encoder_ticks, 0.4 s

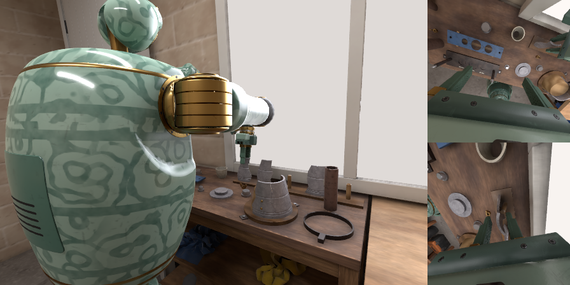R joints 93 3 -89 40 -126 117 -88, 594 -74 99, -22 1 -97, 97 -6 -22, 32. L joints 127 29 -104 94 147 -107 96, 501 125 283, 0 0 -100, 0 -100 0, 110. Torso joints 276. Base. Camera -249 -481 371, 81 55 -19, 55 -83 -7
3109,2079,1039,2502,615,3380,1042,32,3491,2375,868,3118,3725,827,3144,110,276,0,0,2048

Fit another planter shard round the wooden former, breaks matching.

3108,2085,1041,2515,613,3376,1051,0,3491,2375,868,3118,3725,827,3144,110,276,0,0,2048
